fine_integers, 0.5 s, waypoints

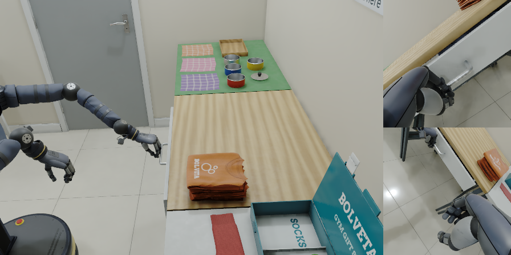R 466 -200 242, -16 -7 -98, 91 38 -18, 24, tips 15 27 124, 21 67 126, 4 67 125, -12 68 121, -28 70 109. L 777 167 37, 32 -10 -94, -94 9 -33, 0, tips 15 -42 124, 21 -53 126, 4 -45 123, -12 -47 120, -28 -53 109. Base. Camera 984 -1134 1052, -1 83 -55, 100 -2 -5
46567,-20002,24242,-16809,-25257,2271,2437,1452,2737,12441,2084,6691,12556,377,6658,12531,-1248,6761,12143,-2796,6964,10937,77697,16716,3729,-19639,21851,-4360,0,1547,-4211,12385,2137,-5300,12560,386,-4525,12319,-1181,-4746,12043,-2790,-5288,10934,0,0,0

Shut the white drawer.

46684,-20010,24227,-16886,-25260,2200,2448,1437,2828,12453,2078,6593,12515,380,6571,12533,-1245,6765,12140,-2791,6980,10938,78574,16847,3724,-19615,21850,-4348,0,1547,-4515,12184,2099,-5174,12449,306,-5040,12536,-1238,-5073,12175,-2785,-5283,10935,1,0,-9
